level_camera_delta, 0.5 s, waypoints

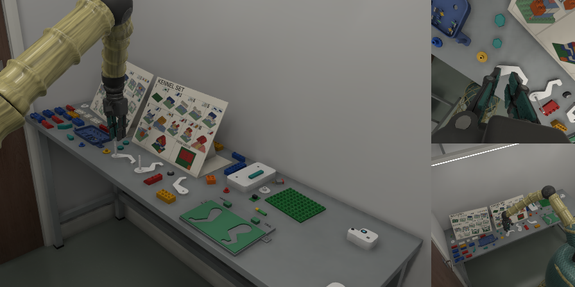R -360 680 1493, 0 100 0, 92 -1 -38, 21. Base. Camera 781, 1 43 90, 100 -3 0

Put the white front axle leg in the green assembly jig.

R494532506500499500498 B500500500
